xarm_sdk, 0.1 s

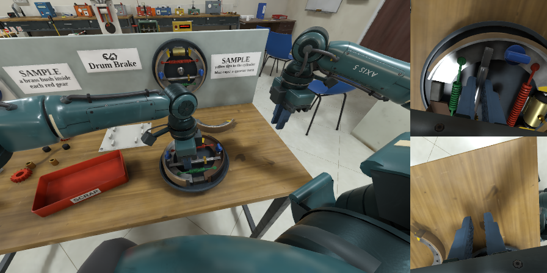R 327 -414 145, 1 0 -100, -95 30 -1, 17. L 386 -132 58, 0 0 -100, 96 -30 0, 10. Base. Head -29 43. Camera 102 -40 436, 65 -35 -68, -48 -88 0
right.set_servo_cartesian([327.4, -413.6, 145.5, -179.5, 0.4, -107.4])
right.set_gripper_position(132)
left.set_servo_cartesian([385.9, -132.1, 57.6, -179.8, 0.1, 72.8])
left.set_gripper_position(79)
base.move(0.0, 0.0, 0.0)
head.move(-28.5, 42.7)

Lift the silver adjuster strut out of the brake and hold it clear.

right.set_servo_cartesian([327.3, -413.5, 145.4, -179.5, 0.4, -107.4])
left.set_servo_cartesian([386.1, -131.7, 82.2, -179.8, 0.1, 72.8])
left.set_gripper_position(0)
head.move(-28.4, 42.7)
